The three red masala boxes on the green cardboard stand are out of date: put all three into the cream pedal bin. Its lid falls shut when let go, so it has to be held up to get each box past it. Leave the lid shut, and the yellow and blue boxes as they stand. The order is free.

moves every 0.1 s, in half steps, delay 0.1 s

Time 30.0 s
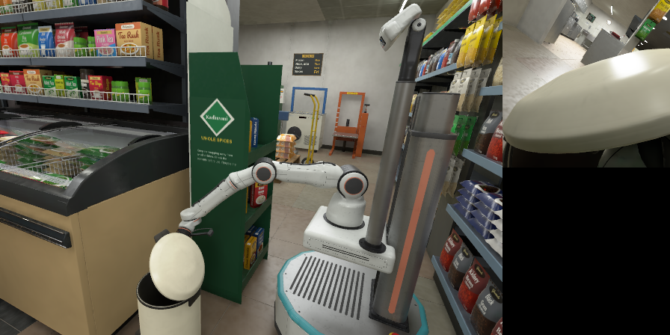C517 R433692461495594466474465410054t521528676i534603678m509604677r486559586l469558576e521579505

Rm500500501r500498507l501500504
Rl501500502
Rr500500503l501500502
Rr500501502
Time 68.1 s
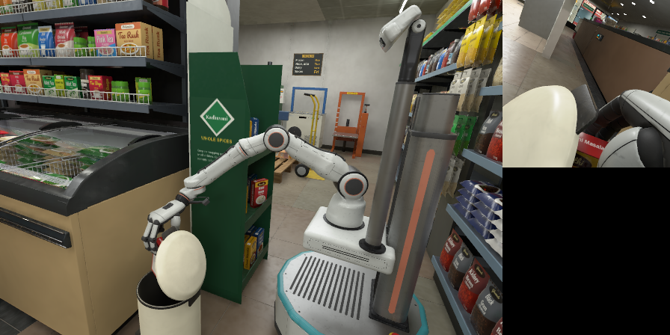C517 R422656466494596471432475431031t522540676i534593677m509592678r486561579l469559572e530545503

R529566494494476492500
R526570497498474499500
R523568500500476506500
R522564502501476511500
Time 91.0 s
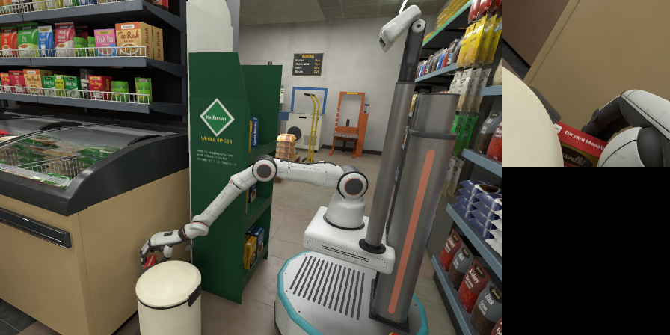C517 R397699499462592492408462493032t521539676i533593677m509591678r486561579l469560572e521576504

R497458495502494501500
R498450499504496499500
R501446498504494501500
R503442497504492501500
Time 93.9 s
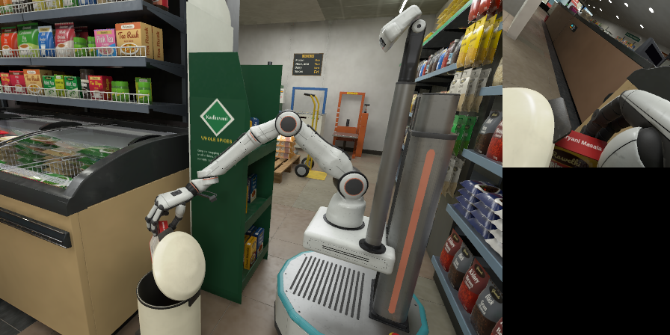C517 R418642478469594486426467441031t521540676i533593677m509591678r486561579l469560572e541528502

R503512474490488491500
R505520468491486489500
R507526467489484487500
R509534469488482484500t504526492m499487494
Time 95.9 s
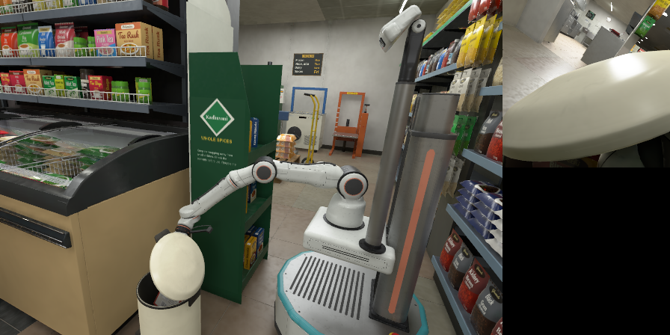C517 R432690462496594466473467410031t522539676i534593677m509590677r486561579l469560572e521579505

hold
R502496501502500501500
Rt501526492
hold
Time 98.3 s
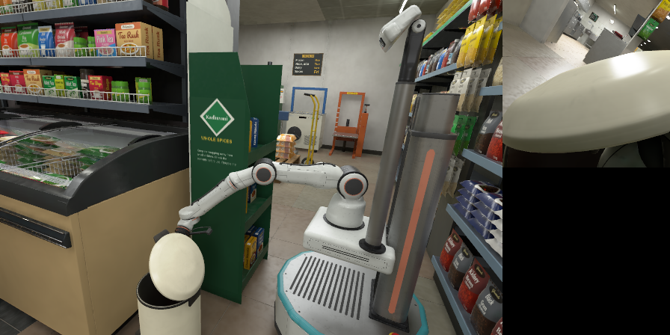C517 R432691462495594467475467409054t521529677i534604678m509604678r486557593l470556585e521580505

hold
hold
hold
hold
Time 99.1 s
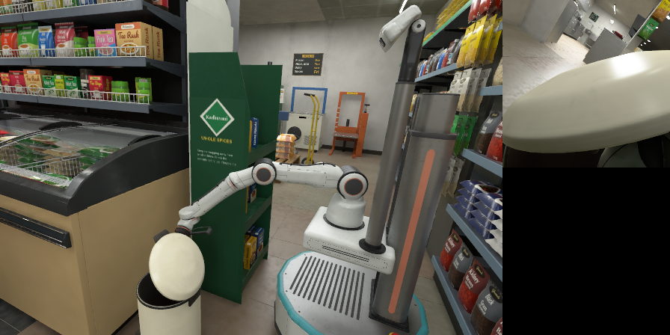C517 R432691462495594467475467409054t521529677i534604678m509604678r486557594l470556585e521580505

hold
hold
hold
hold
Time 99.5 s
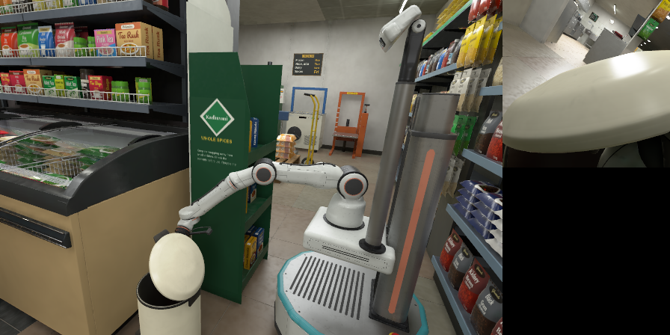C517 R432691462495594467475467409054t521529677i534604678m509604678r486557594l470556585e521580505

hold
hold
hold
hold
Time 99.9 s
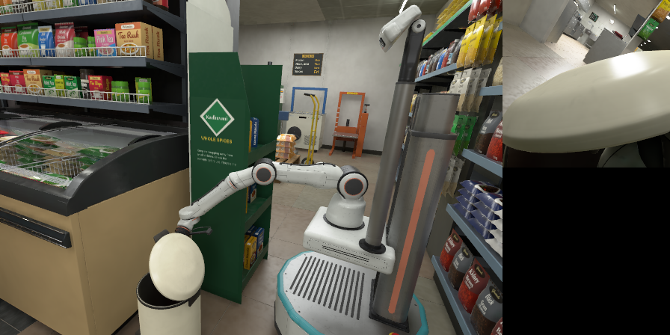C517 R432691462495594467475467409054t521529677i534604678m509604678r486557594l470556585e521580505

R500494500t500499500i500501500m500501500
R498484501500502500500t500493500i500506500m500506500
R495470505502506499500t500489500i500511500m500511500
R490454507503508497500
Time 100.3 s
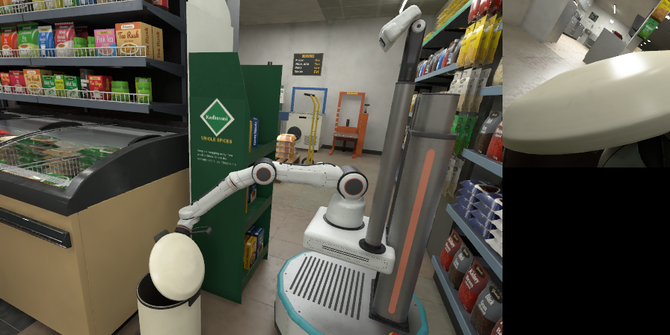C517 R432690462495594467475467409057t521527677i534606678m509606678r486557594l470556585e521579505

R487442509504510495500
R486426513506514493500
R486410513506516493500
R487402511506518493500
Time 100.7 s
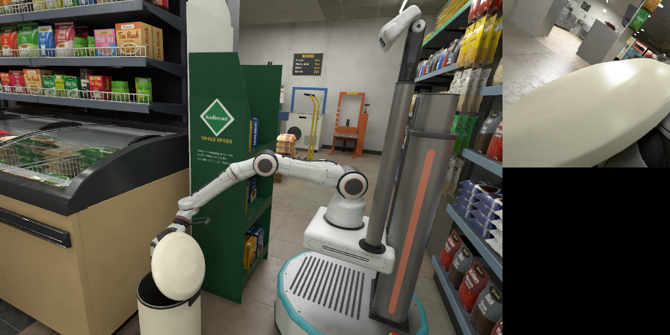C517 R429678464496595470466471411076t521518677i534615678m509615678r486557594l470556585e522568505

R491398510506518493500
R498396508505516497500
R502400507504514499500
R505404504502514499500
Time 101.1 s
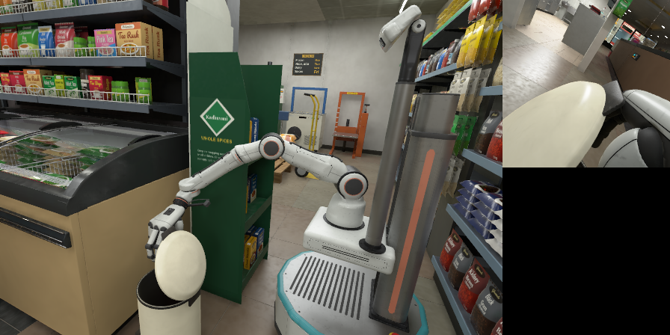C517 R427657466496597474453475415076t521518677i534615678m509615678r486557594l470556585e528550504

R508410500502516501500
R508422494499516502500
R509436492499516504500
R504444501498516508500
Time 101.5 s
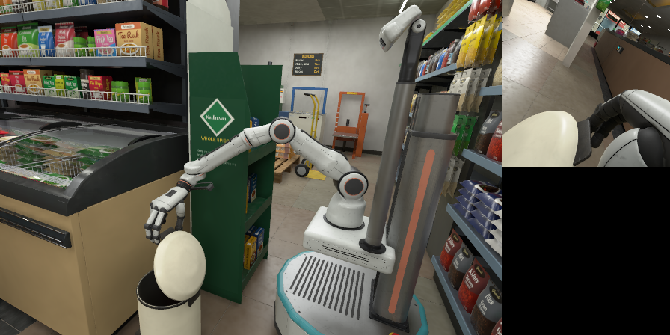C517 R428638466493597476443476421076t521518677i534615678m509615678r486557594l470556585e537534502

R503442511499514510500
R502442513502512509500
R502444509502508509500
R507436498505504510500
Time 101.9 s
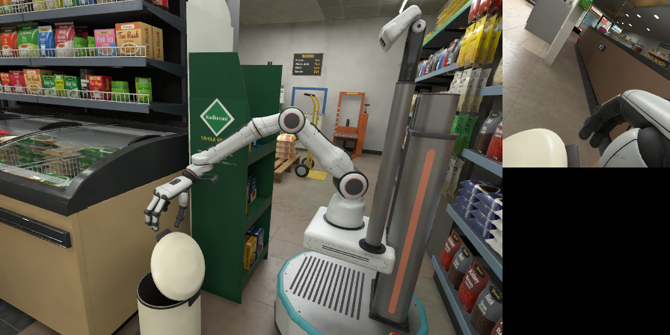C517 R427626467484596477436472428076t521518677i534615678m509615678r486557594l470556585e545523501

R517426492509498511500
R526420489514488510500
R532424490516480509500
R532434490514480508500
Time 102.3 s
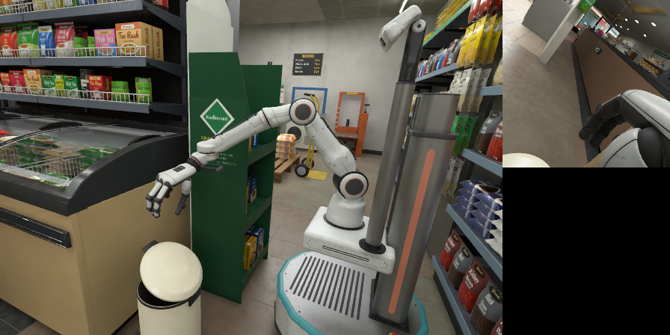C517 R430612467477596482440471425076t521518677i534615678m509615678r486557594l470556585e554515499

R527450493511482505500
R520462495510486503500
R511474497506492502500
R507486498502496501500
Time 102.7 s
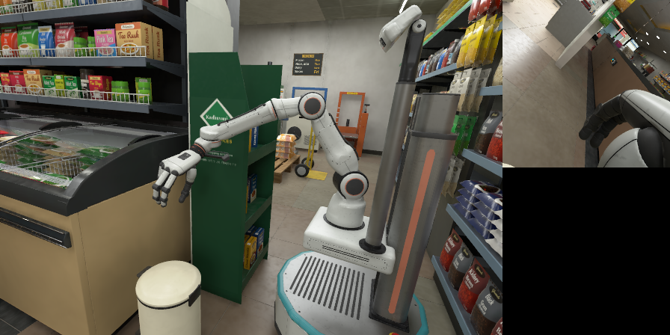C517 R435600465474596488452476416076t521518677i534615678m509615678r486557594l470556585e561510498

R504494501
hold
hold
hold
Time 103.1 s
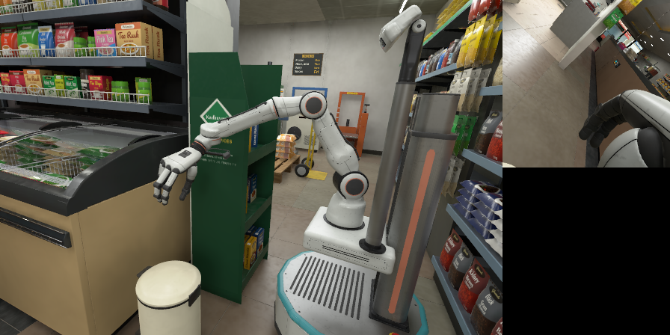C517 R436599465474596489453477415076t521518677i534615678m509615678r486557594l470556585e562509498

hold
hold
hold
R502498501
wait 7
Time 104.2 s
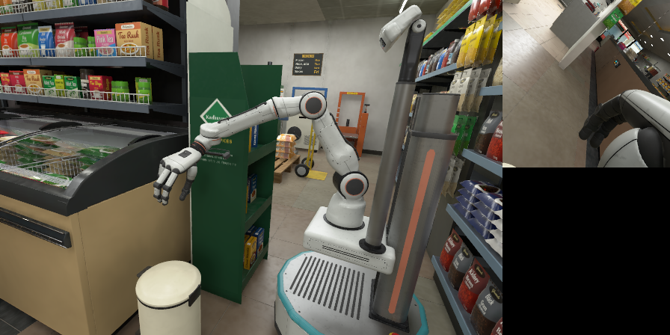C517 R436599465474596489453477415076t521518677i534615678m509615678r486557594l470556585e561509498

done
